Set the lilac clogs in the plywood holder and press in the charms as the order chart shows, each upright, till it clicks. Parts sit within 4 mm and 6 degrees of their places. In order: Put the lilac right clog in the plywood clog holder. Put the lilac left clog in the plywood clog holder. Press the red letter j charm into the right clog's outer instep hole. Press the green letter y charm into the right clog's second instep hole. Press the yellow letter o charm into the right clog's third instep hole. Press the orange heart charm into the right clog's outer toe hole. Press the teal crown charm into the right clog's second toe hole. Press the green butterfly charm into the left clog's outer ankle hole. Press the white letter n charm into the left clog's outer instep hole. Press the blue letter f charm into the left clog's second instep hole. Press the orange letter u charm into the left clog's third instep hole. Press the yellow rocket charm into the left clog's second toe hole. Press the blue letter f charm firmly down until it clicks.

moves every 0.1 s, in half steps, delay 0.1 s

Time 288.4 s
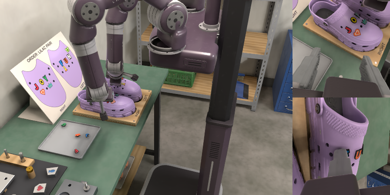C536 R465700561497578562512438578000e479588533 L451680499490571570599506508070e458571458

hold
hold
R502496500
R502492498500500502522
hold
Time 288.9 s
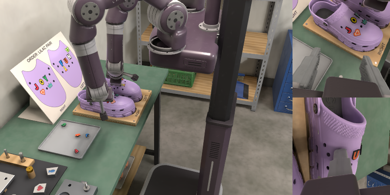C536 R465700561497578562512439578000e479588533 L451680499490571570599506508070e458571459

hold
hold
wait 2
R503502504
R503506507500500500478
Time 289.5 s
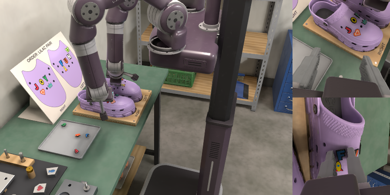C536 R465700561496578562512439578022e480587533 L451680499490571570599506508070e458571458

R503506506
hold
hold
hold
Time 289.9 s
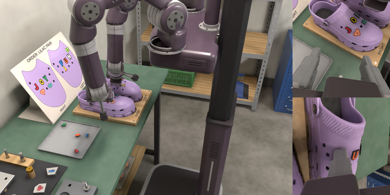C536 R465700562496578563512438578000e479588533 L451680499490571570599506508070e458571458

hold
R502498500
R502494498498500498522
R502494498
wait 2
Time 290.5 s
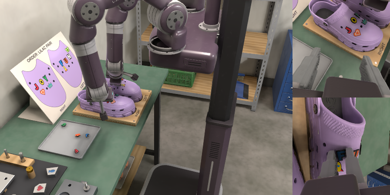C536 R465700561497579562512439578022e479587533 L451680499490571570599506508070e458571458

hold
hold
R503502506500500502500
R503506507500500502478
R503506507
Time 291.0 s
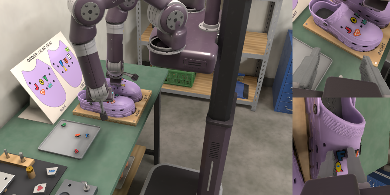C536 R465700562497578562512439578022e479587533 L451680499490571570599506508070e458571458

hold
hold
hold
hold
R503498504
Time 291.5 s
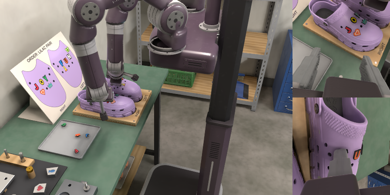C536 R465700561496579562512439578000e479588533 L451680499490571570599506508070e458571459

R502496500502500500522
R502496500
R502496500
hold
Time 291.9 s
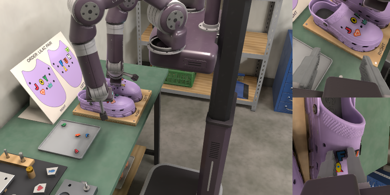C536 R465700562497578562512438578022e479588533 L451680499490571570599506508070e458571459

hold
hold
hold
R503502504499506504500
R503504506500510508500
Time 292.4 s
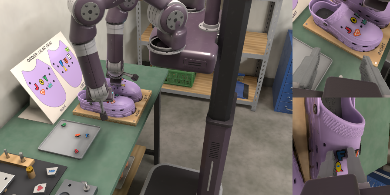C536 R465700561497578562512438578022e479588533 L451680499490571570599506508070e458571458

R501506506500512510500
R501504506498510511500
R503502504499506506500
hold
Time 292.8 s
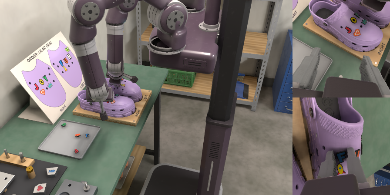C536 R465701562496578562523440577022e479588533 L451680499490571570599506508070e458571458

hold
hold
R504494499
R503488493
R501480486
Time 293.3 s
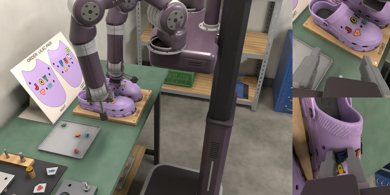C536 R465701562496578562523440577022e479588533 L451680499490571570599506508070e458571458

R503476483
R504482487
hold
hold
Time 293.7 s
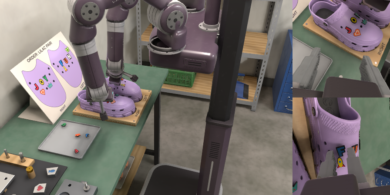C536 R465697559496578562523440577022e481585531 L451680499490571570599506508070e458571458

hold
R502482502502500502500
R502468502509498502500
R500476502517496505500
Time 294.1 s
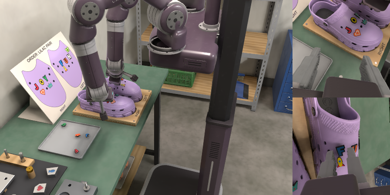C536 R465695559496577563523439576022e481583530 L451680499490571570599506508070e458571458

R503500506521496504500
R503518506502502500500
R501526504479508496500
R498518502479508496500
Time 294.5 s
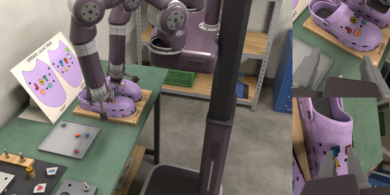C536 R465695559494572569523434571022e482586529 L451680499490571570599506508070e458571458

hold
hold
hold
hold
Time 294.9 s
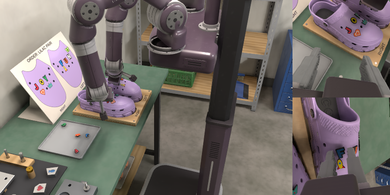C536 R464697560498578562524440576022e480585532 L451680499490571570599506508070e458571458

hold
R503504506499494496500
R504508509499490492500
R504510511500488490500
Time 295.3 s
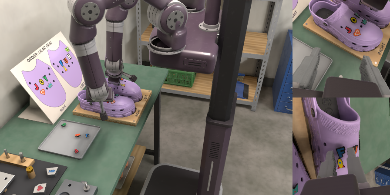C536 R464698560498578562523440577022e480586532 L451680499490571570599506508070e458571458

R504510509500490492500
R503508507499494494500
R501506508500498498500
R501506508
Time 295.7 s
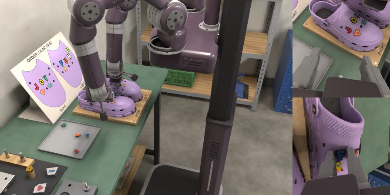C536 R465700561498578562514439578022e479587533 L451680499490571570599506508070e458571458

R503504506
R503504506
hold
hold
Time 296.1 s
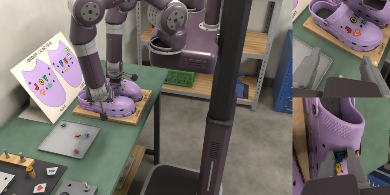C536 R465700562498578562513439578022e479588534 L451680499490571570599506508070e458571458

R503502504
R503500504500498500478
hold
hold
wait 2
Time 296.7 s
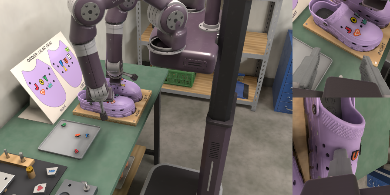C536 R465700562498578562513439578000e479588534 L451680499490571570599506508070e458571459

hold
R504496499
R503490493500502500522
R502482489
R504480487
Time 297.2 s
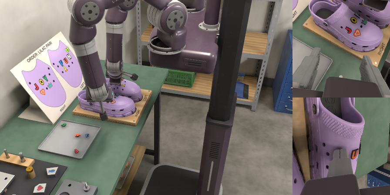C536 R465699561498578562513439578022e479586533 L451680499490571570599506508070e458571459

hold
R504496497
hold
hold
R502498502
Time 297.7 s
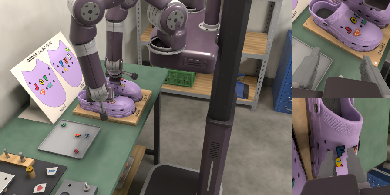C536 R465697559498578562513439578022e480585532 L451680499490571570599506508070e458571458

hold
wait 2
R502480502500500502500
R500466502501502504500
R496476501501506508500
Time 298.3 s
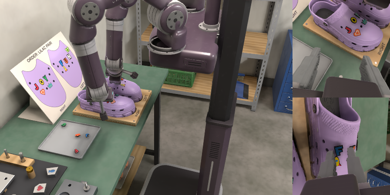C536 R465694559498578562514439578022e480582532 L451680499490571570599506508070e458571458

R496500503502510510500
R496518503500510508500
R498524502499508506500
R502518502
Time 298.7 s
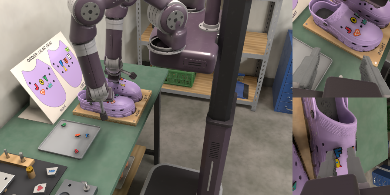C536 R464695559497578562522440577022e480583532 L451680499490571570599506508070e458571458

hold
hold
R502498502
hold
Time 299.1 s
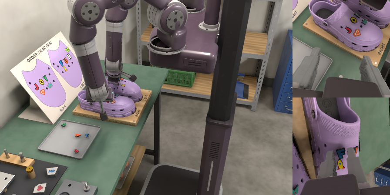C536 R464697560497578563523440576022e480585532 L451680499490571570599506508070e458571458

R501504506499496496500
R501508508499492492500
R502510510500490492500
R502510510500490492500
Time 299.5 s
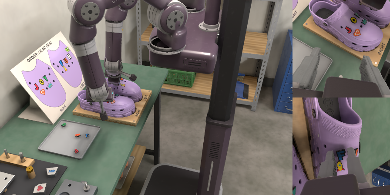C536 R464698560498578562518439577022e479586533 L451680499490571570599506508070e458571458

R502508510
R501506508500498498500
R503506506
R503504504
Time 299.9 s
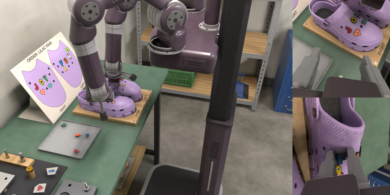C536 R463700562498578562514438578022e479588534 L451680499490571570599506508070e458571458

R503502504
hold
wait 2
R502500502500498500478
hold
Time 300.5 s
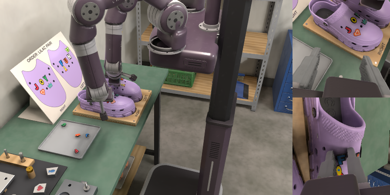C536 R464701562498578562514438578022e479589534 L451680499490571570599506508070e458571458

hold
hold
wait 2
R503500504499506504500
R503500504500512510500
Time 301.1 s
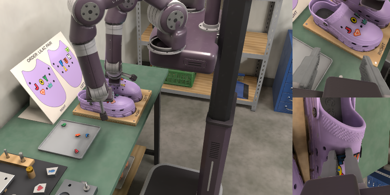C536 R464701562498578562515439578016e479589534 L451680499490571570599506508070e458571459

R503498504500514512500
R503498504500514510500
R503500504500510508500
R502500502499504504510
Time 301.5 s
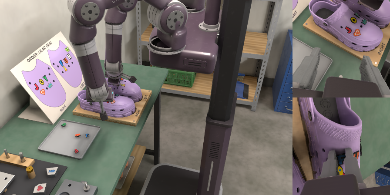C536 R464701563498578562525440576016e479589534 L451680499490571570599506508070e458571459

R502500502500500500507
hold
hold
R502498502
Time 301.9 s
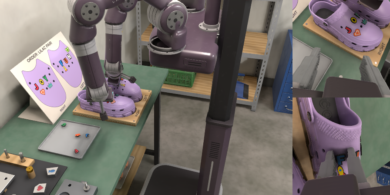C536 R464701562498578562526440576022e479589534 L451680499490571570599506508070e458571458

R502494498
R502486491
R503478485
R503476483
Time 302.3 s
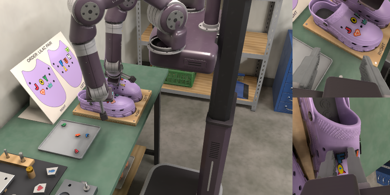C536 R464699561498578562526440576023e479588534 L451680499490571570599506508070e458571458

R502484489
hold
R502498502
hold
R502500502500500502477
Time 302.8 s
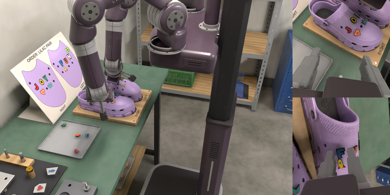C536 R464697559498578562526440576023e480585532 L451680499490571570599506508070e458571459

R507506503
R509514504
R508514509
R504512509
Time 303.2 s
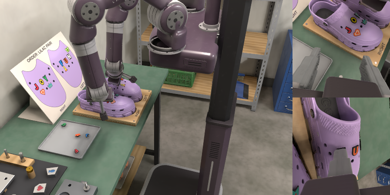C536 R465699560498578563526440576000e480586532 L451680499490571570599506508070e458571458

R501508508
R501506506
R503504507
R503504507
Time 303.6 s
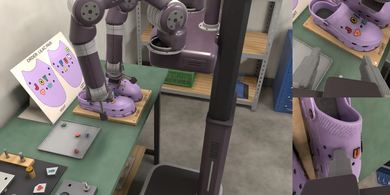C536 R464700561498578563526440576000e480588533 L451680499490571570599506508070e458571458

R501504508
R502506510
R502508512
hold
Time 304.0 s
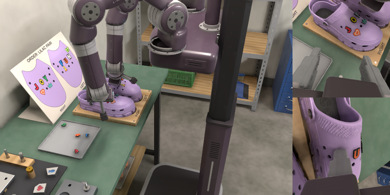C536 R465701561497578563527440576000e479589534 L451680499490571570599506509070e458571459

R500508512
R502508510
R503500504
R503492495500500500530
R504482487
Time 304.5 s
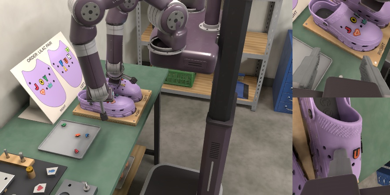C536 R465700561498578563526440576000e479589533 L451680499490571570599506508070e458571459

R503474481
R503480485
hold
hold
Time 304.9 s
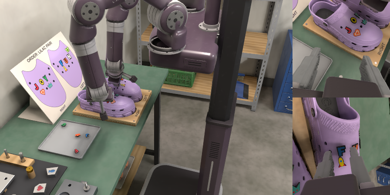C536 R465697558497578563526440576030e481585531 L451680499490571570599506508070e458571458

hold
hold
hold
hold
